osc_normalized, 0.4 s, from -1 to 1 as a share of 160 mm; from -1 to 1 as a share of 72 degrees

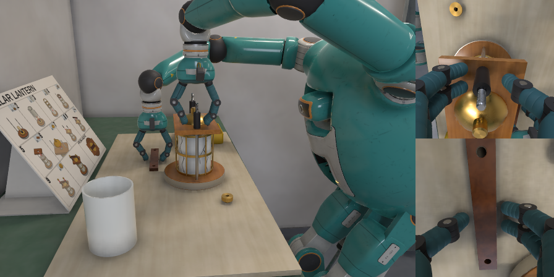R 605 -135 28, 0 -1 -100, -100 -2 0, 35, tips 0 -26 145, 12 26 146, -12 26 146. L 488 64 202, 0 0 -100, 100 1 0, 38, tips 0 28 146, 12 -27 147, -12 -27 146. Base. Camera 549 830 403, -11 -94 -31, -99 11 1

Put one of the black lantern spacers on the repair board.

[0.000, 0.000, 0.000, 0.000, 0.000, 0.000, 0.32, 0.000, 0.000, 0.000, 0.000, -0.007, 0.002, 0.000, -0.007, 0.002, -0.001, 0.000, -0.002, 0.000, 0.000, 0.000, 0.53, 0.000, -0.028, 0.003, 0.000, 0.033, 0.003, 0.000, 0.022, 0.007, 0.000, 0.000, 0.000]
